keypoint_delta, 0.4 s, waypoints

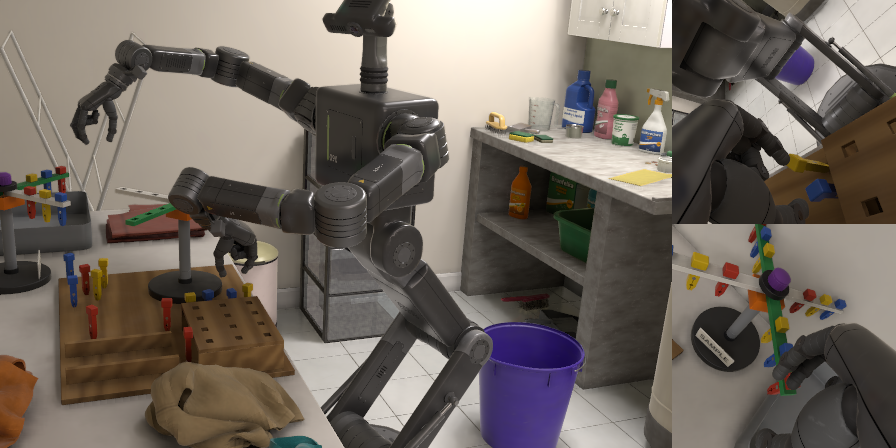R -578 418 1940, 0 100 0, -85 0 -52, 44, tips 15 18 124, 24 76 126, 6 76 125, -10 40 66, -22 39 60. L -191 607 1553, -13 97 22, -87 0 -50, 19, tips 15 -23 124, 15 -71 125, 7 -43 74, -10 -40 66, -21 -39 59. Base. Camera 1542, 1 30 95, 100 -4 0

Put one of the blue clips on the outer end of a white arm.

R500500500504500503496500498t500499501i500501500m500500500l500500500 L498517504505500503497500498t501496500i501504500m500500500r500500499l500500499 B500500500
